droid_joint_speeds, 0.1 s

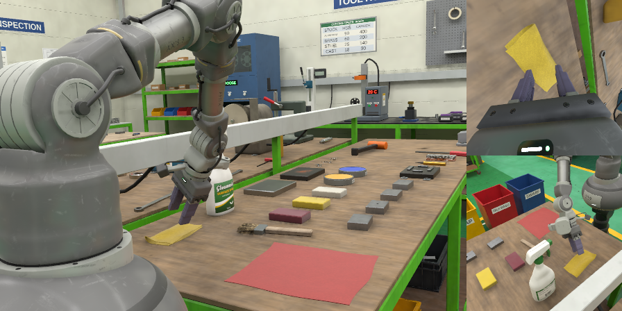R joints 3 60 27 93 20 21 7, 555 258 912, 8 52 -85, 26 81 52, 44. Torso joints 216. Camera -303 -473 1213, 83 54 -14, 54 -84 -5

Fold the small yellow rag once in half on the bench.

[-0.50, -0.26, -0.52, 0.16, 0.22, -0.13, 0.71, 0.50, 0.000]
